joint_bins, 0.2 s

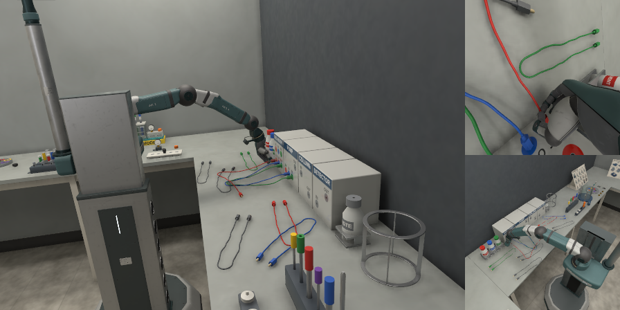R joints 78 74 51 31 -96, 180 -722 34, -51 -49 -71, 81 1 -59, 0, tips 18 37 106, 19 52 108, 7 44 69. Torso joints 690. Base. Camera -1365 -348 588, 95 -11 -30, -14 -99 -8

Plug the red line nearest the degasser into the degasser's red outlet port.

128 128 128 128 128 0 127 122 131 127 132 131 128 128 126 128 128 128 128
